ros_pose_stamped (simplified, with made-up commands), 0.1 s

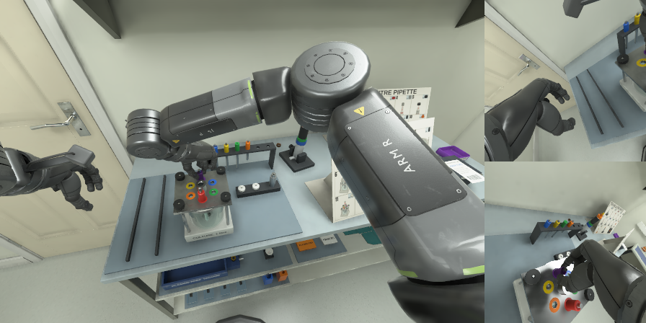R 483 14 1007, 0 0 -100, 64 -77 0, 5, tips 16 31 124, 16 58 126, 7 45 63, -10 43 56, -22 41 51. L 415 254 1056, 0 0 -100, -100 -8 -1, 40, tips 15 -19 124, 24 -74 126, 6 -74 125, -10 -40 66, -21 -39 59. Base. Head -13 41. Camera 89 -16 1404, 71 -16 -68, -22 -98 1
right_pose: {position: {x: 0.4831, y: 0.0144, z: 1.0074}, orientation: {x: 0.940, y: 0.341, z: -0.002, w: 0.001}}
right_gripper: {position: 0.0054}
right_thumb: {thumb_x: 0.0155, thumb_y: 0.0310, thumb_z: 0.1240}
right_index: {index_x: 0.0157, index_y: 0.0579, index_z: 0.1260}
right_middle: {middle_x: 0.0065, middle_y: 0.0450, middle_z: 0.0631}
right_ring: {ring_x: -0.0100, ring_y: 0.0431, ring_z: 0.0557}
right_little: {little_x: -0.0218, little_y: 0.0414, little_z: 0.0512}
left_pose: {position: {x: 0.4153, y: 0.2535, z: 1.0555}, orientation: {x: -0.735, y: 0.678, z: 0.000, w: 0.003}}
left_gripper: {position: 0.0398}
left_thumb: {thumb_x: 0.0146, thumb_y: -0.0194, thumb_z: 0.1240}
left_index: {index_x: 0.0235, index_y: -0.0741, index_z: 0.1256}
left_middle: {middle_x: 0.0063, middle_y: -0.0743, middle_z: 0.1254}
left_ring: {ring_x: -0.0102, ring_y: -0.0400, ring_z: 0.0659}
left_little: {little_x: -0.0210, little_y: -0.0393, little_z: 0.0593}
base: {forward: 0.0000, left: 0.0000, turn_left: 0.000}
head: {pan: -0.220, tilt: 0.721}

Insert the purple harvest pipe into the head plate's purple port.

right_pose: {position: {x: 0.4831, y: 0.0145, z: 1.0075}, orientation: {x: 0.940, y: 0.341, z: -0.002, w: 0.000}}
right_gripper: {position: 0.0000}
right_thumb: {thumb_x: 0.0168, thumb_y: 0.0418, thumb_z: 0.1207}
right_index: {index_x: 0.0174, index_y: 0.0464, index_z: 0.1218}
right_middle: {middle_x: 0.0065, middle_y: 0.0443, middle_z: 0.0636}
right_ring: {ring_x: -0.0102, ring_y: 0.0425, ring_z: 0.0560}
right_little: {little_x: -0.0211, little_y: 0.0406, little_z: 0.0519}
left_pose: {position: {x: 0.4155, y: 0.2536, z: 1.0555}, orientation: {x: -0.735, y: 0.678, z: 0.000, w: 0.003}}
left_gripper: {position: 0.0397}
left_thumb: {thumb_x: 0.0147, thumb_y: -0.0191, thumb_z: 0.1240}
left_middle: {middle_x: 0.0063, middle_y: -0.0743, middle_z: 0.1253}
left_ring: {ring_x: -0.0103, ring_y: -0.0404, ring_z: 0.0655}
left_little: {little_x: -0.0207, little_y: -0.0394, little_z: 0.0592}
head: {pan: -0.217, tilt: 0.721}
